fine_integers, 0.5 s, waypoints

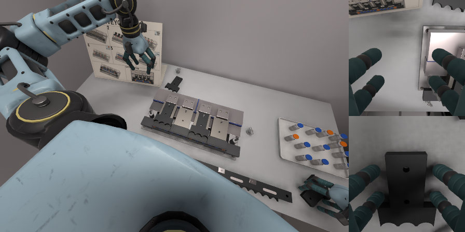R 317 -468 16, 0 0 -100, 47 88 0, 58, tips 19 -37 131, 19 37 131, -19 37 131, -19 -37 131. L 385 363 195, 0 0 -100, 21 -98 0, 55, tips 19 36 131, 19 -36 131, -19 -36 131, -19 36 131. Base. Camera 105 32 550, 38 23 -90, 52 -86 0
31710,-46782,1641,-7557,-30465,9,5758,1858,-3722,13088,1857,3656,13086,-1857,3656,13086,-1857,-3652,13088,38542,36349,19539,31235,3336,38,5543,1858,3576,13124,1857,-3587,13068,-1857,-3618,13060,-1857,3587,13072,0,0,0

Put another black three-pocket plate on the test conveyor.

31635,-46815,1682,-7566,-30469,83,3042,1858,-2633,12992,1857,2252,12942,-1857,2252,12942,-1857,-2248,12943,38626,36397,19479,31258,3348,90,5684,1858,3571,13128,1857,-3616,13069,-1857,-3688,13063,-1857,3623,13070,8,6,0
